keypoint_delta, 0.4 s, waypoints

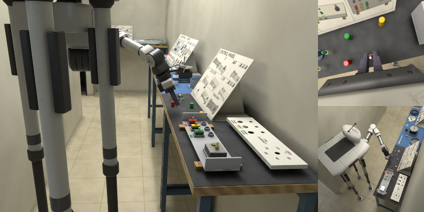R 92 353 1118, 46 89 2, 5 0 -100, 13. Base. Camera 405, 1 32 95, 100 -3 0

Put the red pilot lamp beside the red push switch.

R526459448502500484500500509
